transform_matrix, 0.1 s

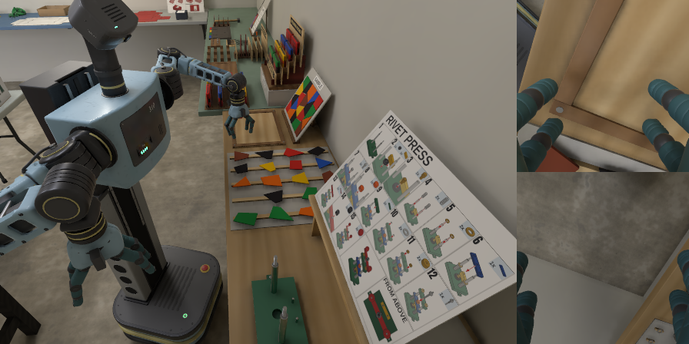R 249 -402 229, -1 0 -100, 73 68 0, 112, tips 19 -66 131, 19 66 131, -19 66 131, -19 -66 131. L 259 447 48, 5 -4 -100, 70 71 0, 69, tips 19 43 131, 19 -43 131, -19 -42 131, -19 42 131. Base. Camera 595 -650 747, -18 76 -63, 97 22 0
right matrix: -0.684 0.730 -0.005 0.249 0.730 0.684 -0.002 -0.402 0.002 -0.005 -1.000 0.229; gripper: 0.112; thumb: 0.019 -0.066 0.131; index: 0.019 0.066 0.131; middle: -0.019 0.066 0.131; ring: -0.019 -0.066 0.131
left matrix: -0.712 0.701 0.046 0.259 0.700 0.713 -0.040 0.447 -0.061 0.004 -0.998 0.048; gripper: 0.069; thumb: 0.019 0.043 0.131; index: 0.019 -0.043 0.131; middle: -0.019 -0.042 0.131; ring: -0.019 0.042 0.131
base: 0.000 0.000 0.000

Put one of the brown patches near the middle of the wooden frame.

right matrix: -0.684 0.730 -0.005 0.249 0.730 0.684 -0.001 -0.402 0.002 -0.004 -1.000 0.229
left matrix: -0.368 0.927 0.072 0.285 0.910 0.375 -0.176 0.361 -0.190 0.000 -0.982 0.050; ring: -0.019 0.043 0.131
